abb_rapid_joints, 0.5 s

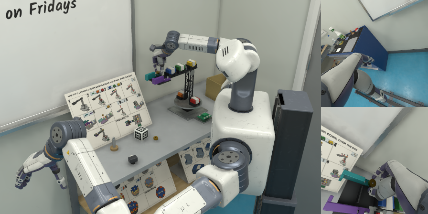R joints 29 105 -26 94 76 -67 51, 446 -658 293, 0 0 -100, 67 -74 0, 15, tips 14 25 124, 17 67 126, 6 45 70, -10 41 62, -21 41 56. L joints 80 55 -52 100 65 -91 36, 599 309 332, 0 0 -100, -100 0 0, 96, tips 15 12 123, 21 -106 124, 4 -106 125, -13 -107 122, -28 -104 102. Torso joints 630. Base. Camera 121 1047 1039, 16 -86 -48, -98 -19 1
T_ROB_R: MoveAbsJ [28.9,105.3,-26.3,94.1,75.6,-67.1,50.6], vmax, fine, tool0;
T_ROB_R: g_MoveTo 15.5;
T_ROB_R: Set_thumb [13.8,25.3,124.5];
T_ROB_R: Set_index [17.3,66.8,126.1];
T_ROB_R: Set_middle [6.3,44.8,69.8];
T_ROB_R: Set_ring [-9.8,41.1,62.3];
T_ROB_R: Set_little [-21.2,40.8,56.2];
T_ROB_L: MoveAbsJ [80.1,55.3,-52.4,99.6,65.2,-90.7,35.6], vmax, fine, tool0;
T_ROB_L: g_MoveTo 96.0;
T_ROB_L: Set_thumb [15.1,12.0,123.1];
T_ROB_L: Set_index [21.1,-105.6,124.2];
T_ROB_L: Set_middle [4.0,-106.2,125.3];
T_ROB_L: Set_ring [-12.5,-106.9,121.5];
T_ROB_L: Set_little [-28.1,-104.4,102.2];
Set_torso [630.2];
Set_base [0.0,0.0,0.0];

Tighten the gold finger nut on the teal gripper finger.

T_ROB_R: g_MoveTo 0.0;
T_ROB_R: Set_thumb [5.0,38.8,123.7];
T_ROB_R: Set_index [27.5,52.7,124.3];
T_ROB_R: Set_middle [6.3,44.7,69.0];
T_ROB_R: Set_ring [-9.9,41.1,62.5];
T_ROB_R: Set_little [-21.6,40.9,55.3];
